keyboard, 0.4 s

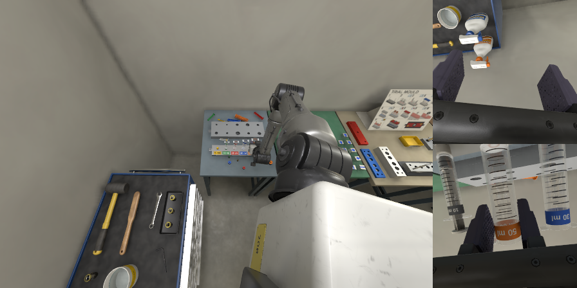R 248 805 475, 2 56 83, -100 0 2, 32. L -326 247 -470, 0 100 0, -32 0 -95, 94. Base. Head -71 60. Camera 920, 0 86 51, 100 0 0

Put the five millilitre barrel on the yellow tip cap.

R> r1 s1 z14
